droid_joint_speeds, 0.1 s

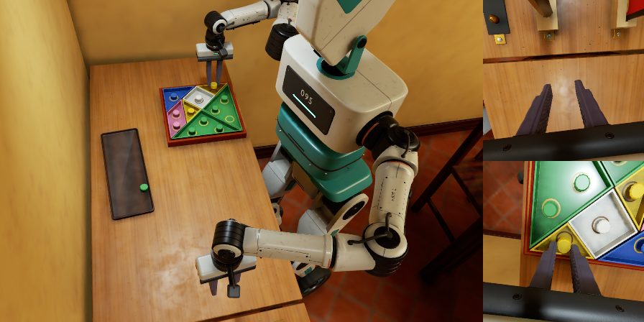R joints 103 136 -107 136 -102 92 110, 147 -484 64, 0 0 -100, 95 -32 0, 23. L joints 97 40 -100 81 -84 86 -64, 540 250 118, 0 0 -100, 97 -24 0, 40. Torso joints 367. Base. Camera 763 540 1096, -38 -49 -79, -84 53 8

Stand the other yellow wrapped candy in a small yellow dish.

[-0.02, -0.01, -0.21, -0.06, -0.15, -0.18, 0.03, 1.00, 0.00, 0.00, 0.00, 0.00, 0.00, 0.00, 0.00, 0.69, 0.000, 0.000, 0.000, 0.00]
